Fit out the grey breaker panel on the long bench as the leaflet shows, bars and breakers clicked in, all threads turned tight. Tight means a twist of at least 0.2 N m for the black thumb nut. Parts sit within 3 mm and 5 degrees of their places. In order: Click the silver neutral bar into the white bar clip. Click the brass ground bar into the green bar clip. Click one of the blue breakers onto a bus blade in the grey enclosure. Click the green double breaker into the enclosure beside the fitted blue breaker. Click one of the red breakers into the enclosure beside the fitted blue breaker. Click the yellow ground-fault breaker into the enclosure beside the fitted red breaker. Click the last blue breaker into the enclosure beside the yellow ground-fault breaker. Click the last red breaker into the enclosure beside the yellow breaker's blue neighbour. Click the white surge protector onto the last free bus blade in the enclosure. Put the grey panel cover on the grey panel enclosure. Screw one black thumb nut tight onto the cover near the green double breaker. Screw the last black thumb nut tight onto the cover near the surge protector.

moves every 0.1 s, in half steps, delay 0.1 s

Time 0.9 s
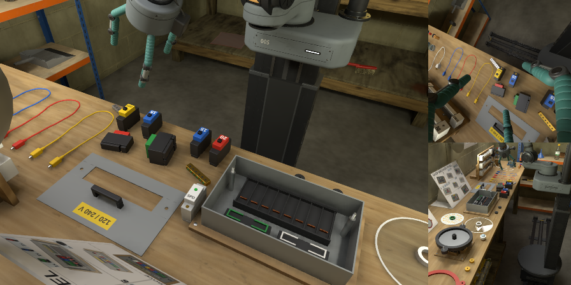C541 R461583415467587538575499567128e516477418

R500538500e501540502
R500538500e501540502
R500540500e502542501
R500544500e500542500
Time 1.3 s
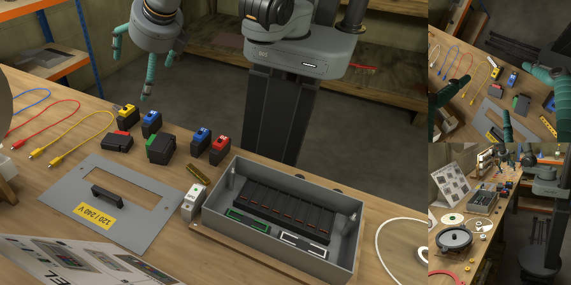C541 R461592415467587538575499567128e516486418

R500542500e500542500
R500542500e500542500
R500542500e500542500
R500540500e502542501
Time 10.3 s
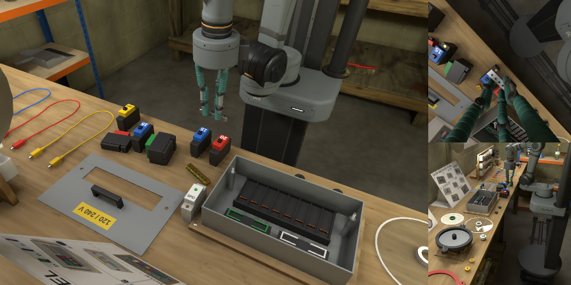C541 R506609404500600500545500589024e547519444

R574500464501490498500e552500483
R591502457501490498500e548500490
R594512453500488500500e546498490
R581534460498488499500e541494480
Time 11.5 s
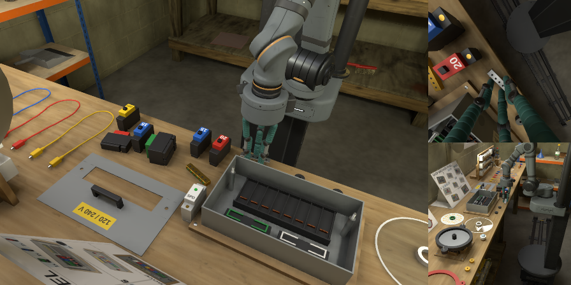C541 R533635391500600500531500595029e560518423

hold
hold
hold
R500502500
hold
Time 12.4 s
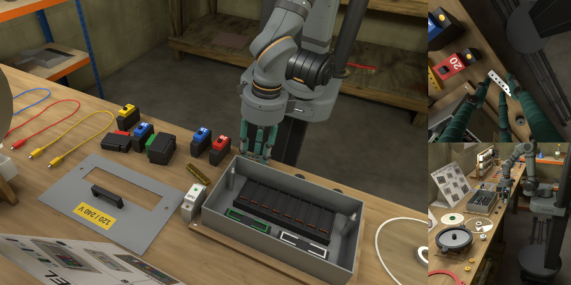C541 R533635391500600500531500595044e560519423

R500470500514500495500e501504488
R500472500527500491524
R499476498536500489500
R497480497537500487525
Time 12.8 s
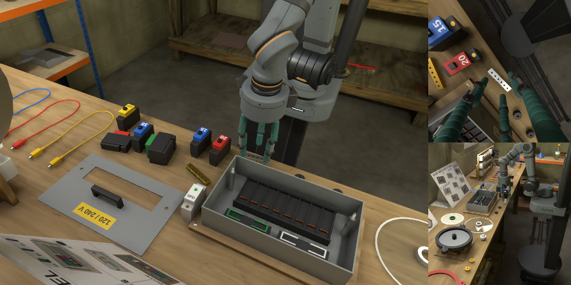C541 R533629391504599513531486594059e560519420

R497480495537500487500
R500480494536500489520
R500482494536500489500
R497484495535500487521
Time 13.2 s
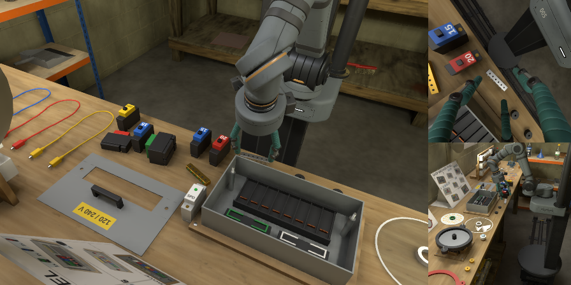C541 R533624390513590542528456585091e548525402

R499494498535500487500
R500502500534500489500
R502504501522500494500
hold
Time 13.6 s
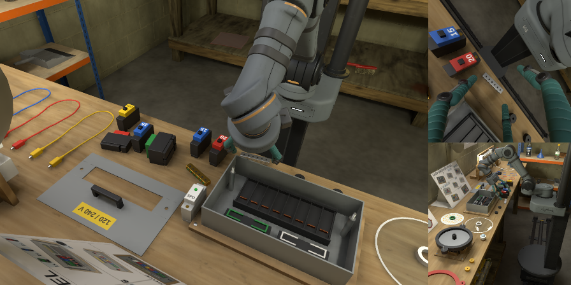C541 R532623390519577561524436573105e540534389

hold
hold
R504514509
R507526521
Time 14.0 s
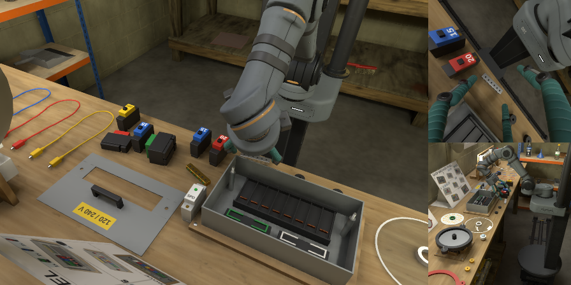C541 R533623390519577561524436573105e540534389

R508528525
R506526522
R505524518
R505518514
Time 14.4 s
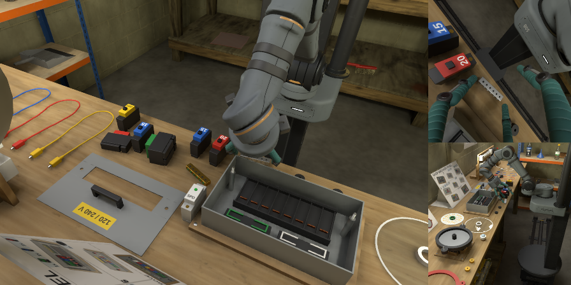C541 R534629395520576561524436573105e540534390

R504510509
R501506504
hold
hold
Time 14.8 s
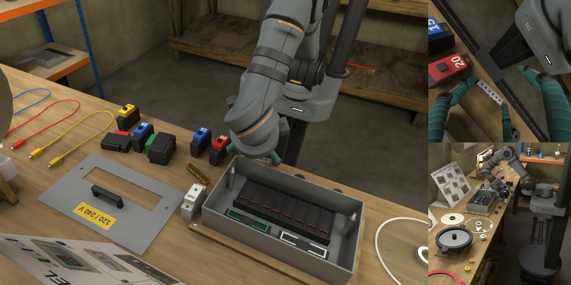C541 R535632397520577561524436573105e541534390

R500500500500500500485
hold
hold
hold
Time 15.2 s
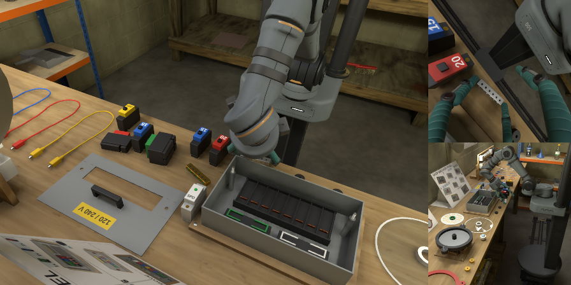C541 R535632397520577561524436573095e540534390

hold
hold
hold
R500500500500500500506
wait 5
Re492494500
hold
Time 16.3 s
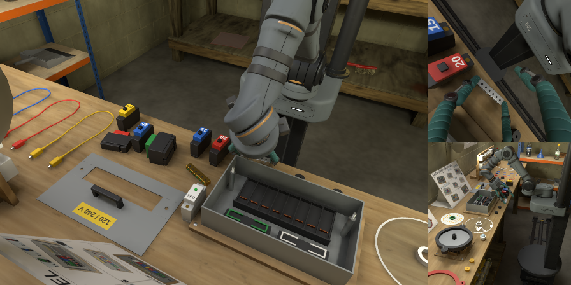C541 R535632397520577561524436573093e540534390

Re481490501
hold
Re477492502
hold
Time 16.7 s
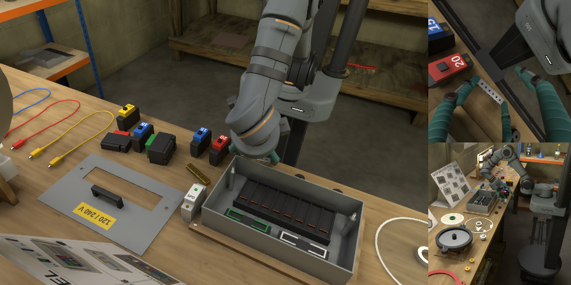C541 R535632397519577561524436573093e536532389

Re478494504
hold
Re478498506
hold
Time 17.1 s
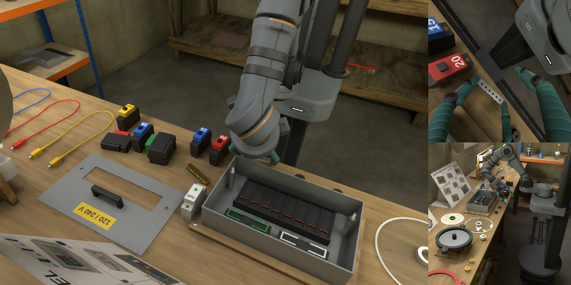C541 R535632397519577561524436573093e534531390

R499500502499500498500e477500508
R502500501e477502508
Re479504509
hold
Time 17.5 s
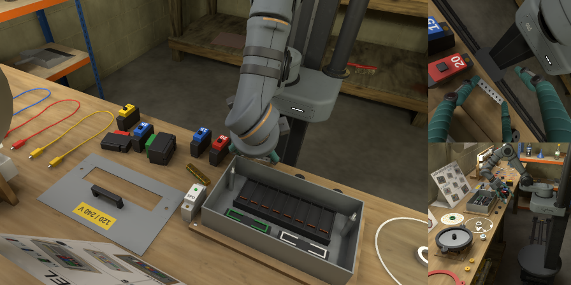C541 R535632397519577561523436573093e529531391

Re481506509
hold
Re482510512
Re480512513
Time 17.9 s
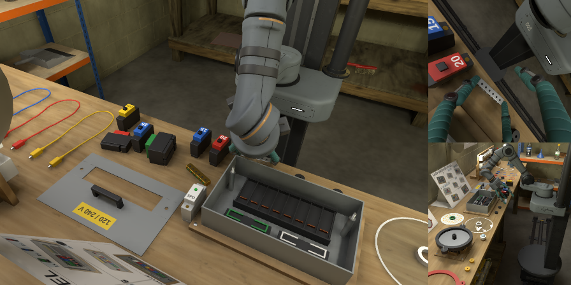C541 R535632397520577561523436573093e526532393

Re482514514
Re484512514
Re486514513
R502494499
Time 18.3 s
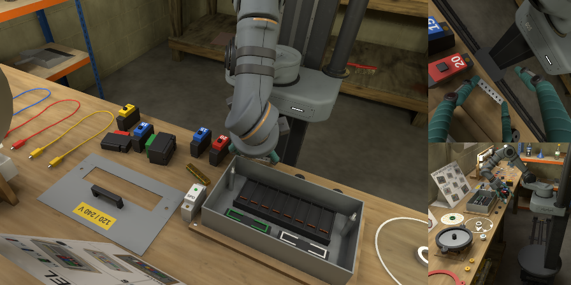C541 R535632397520577561523436573093e522535396

R504480493
R507476489493502502500
R508488492481502509500
R509500498471502515500
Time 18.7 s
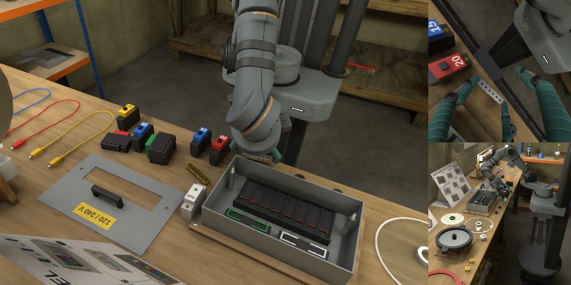C541 R536629395520578559524438574093e522534399

R508504500467504516500
R507506498465504515500e507468581
R505506495465504515500
R507506496467504514500
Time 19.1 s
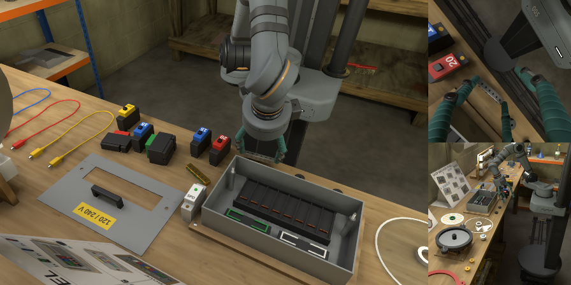C541 R537629395511592538532460586093e525526414

R508508494467504514500
R506510493467504516500
R505510495465504515500
R506510493465502513500
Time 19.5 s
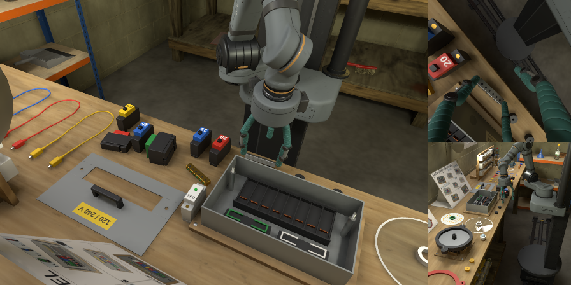C541 R539631394500599514538487592093e526521429

R504510493465504513500
R505510491465504513500
R505510489465504513500e506506537
R507510489465506513500e516512533
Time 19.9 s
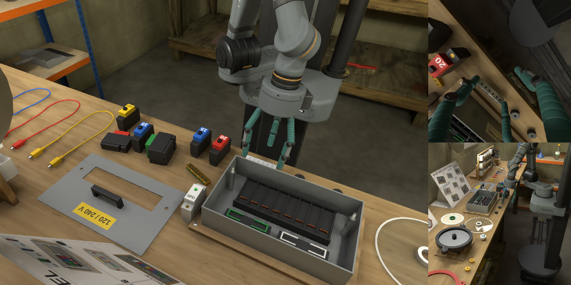C541 R540634392489599487539516591093e527519439

R506512493463506513500e528514533
R507512489462504510500
R507518489464504511500
R507520491471502509500
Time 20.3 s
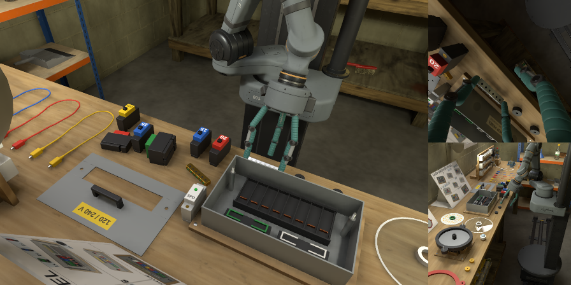C541 R541636390479590463539543582093e532522445

R505514495485500502500
R501508496496500499500
R499504498
R500502500500500500510
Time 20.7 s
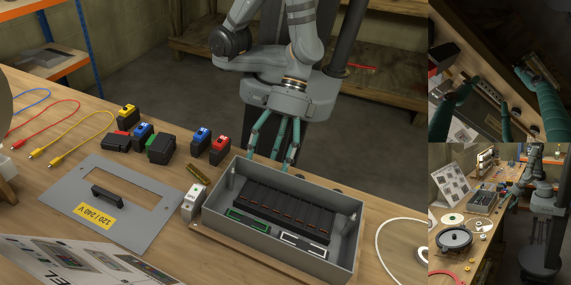C541 R542640389476584452538554575093e539526446

R500500500
hold
hold
R500500500
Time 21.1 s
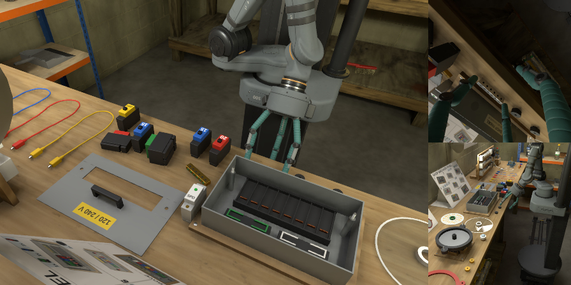C541 R542640389476584452538554575104e539526446

hold
hold
R503484505
R504468509500500500483
R501452511512502495500e448468515
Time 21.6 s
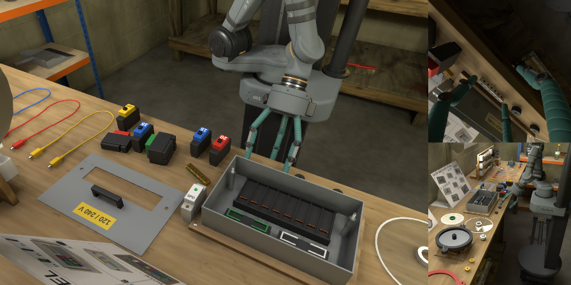C541 R542638390476584451538554575103e538525447

R500442508526502488468e426466511
R496446493533500484500e432476504
R488452476534500482466
R484476460534498482500
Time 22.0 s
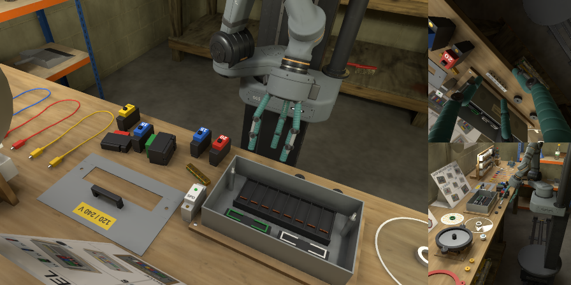C541 R541626390484593467542536583076e526519450

R478506450533498484467
R483528464533498484500
R494536486533498484500
R500526500522500487500
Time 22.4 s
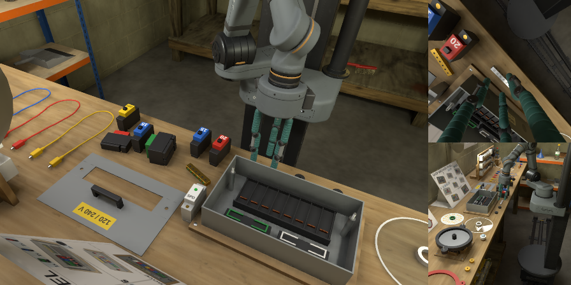C541 R538628382497600493545508589040e525520437

hold
R499502502500500500500
hold
hold
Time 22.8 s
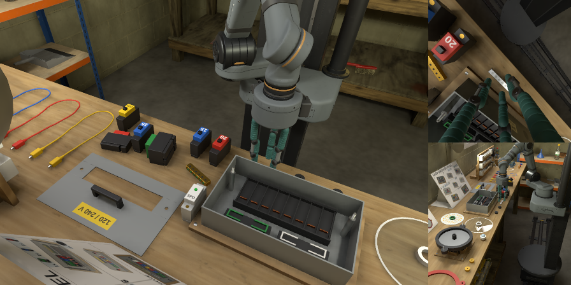C541 R538630382501600500545500589039e525523430

R500510500
R500526500499498502500
R500528500
R501516498
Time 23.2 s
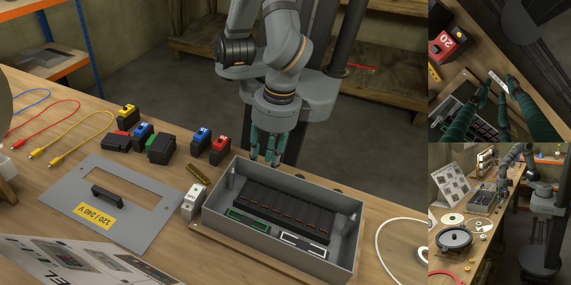C541 R538634382500600500545500590039e525523428

hold
hold
R500500500500500500471
hold
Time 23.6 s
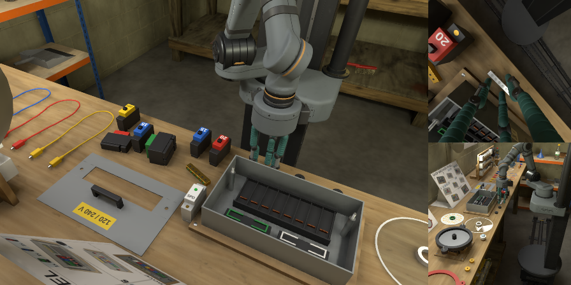C541 R538635382500600500545500590039e526524427

hold
hold
hold
hold
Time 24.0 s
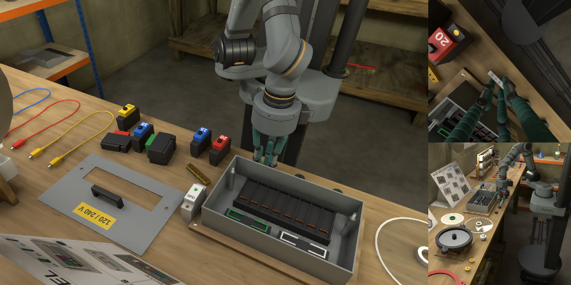C541 R538635382500600500545500590021e526524427

hold
hold
hold
hold
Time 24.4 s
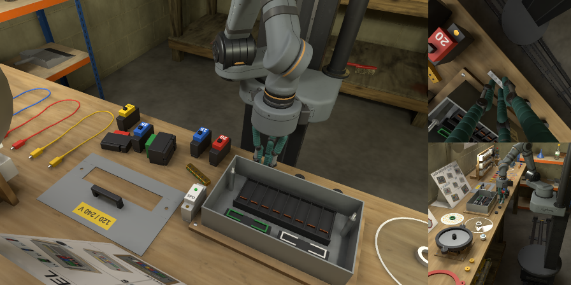C541 R538635382500600500545500590019e526524427

R500476500
R501450502
R499420502
R501400498
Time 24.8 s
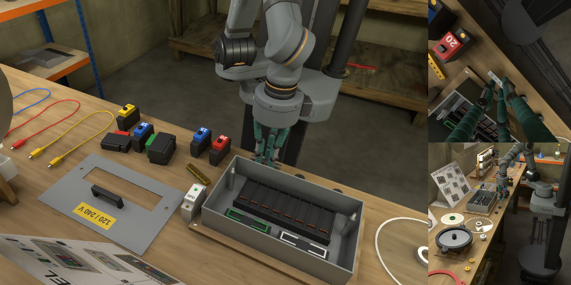C541 R538628382500600500545500590019e525522430

R504398478
R508412455
R515446423
R519478400
